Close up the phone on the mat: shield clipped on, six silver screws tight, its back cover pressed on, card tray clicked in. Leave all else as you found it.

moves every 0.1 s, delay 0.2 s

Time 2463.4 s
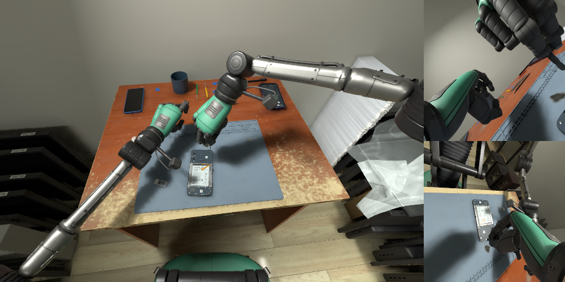C552 R502600328499599514429509430000t512538624i521548622m504554623r491533567l481534562e583535293 L479605357527564572461576448011t517471607i518435608m506457574r490460566l479460560e413592238 E500544

R499501500499514500500
R499501500500516500500e509495497
R499501499500516500500
R500501499500514500500
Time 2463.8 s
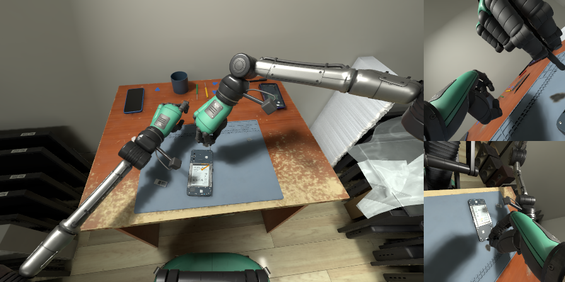C552 R502600328501599513418508443000t512538624i521548622m504554623r491533567l481534562e586534292 L479605357527564572461576448011t517471607i518435608m506457574r490460566l479460560e413592238 E500544

R500501500499511500500
hold
hold
R500501500
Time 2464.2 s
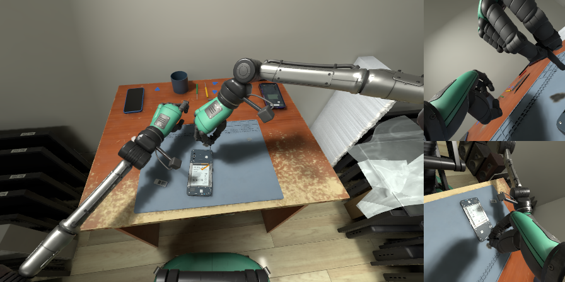C552 R502600328503599513409508459000t512538624i521548622m504555623r491533567l481534562e589533291 L479604357527564572461576448011t517471607i518435608m506457574r490460566l479460560e413592237 E500544

hold
hold
R500501500500503499500
R500501500500507499500
